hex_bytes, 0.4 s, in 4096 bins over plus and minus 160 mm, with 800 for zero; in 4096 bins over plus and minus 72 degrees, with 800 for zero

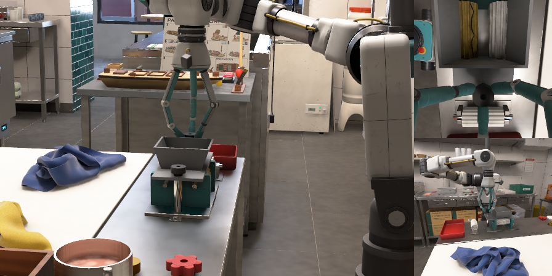R -31 336 1468, 0 100 -1, -81 0 59, 24, tips 0 -18 198, 16 9 199, -16 9 199. Base. Camera 1309, 0 23 97, 100 -2 0

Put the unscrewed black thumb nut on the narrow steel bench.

7FF8077BC800800800F2C800800800800800800800800800800800800
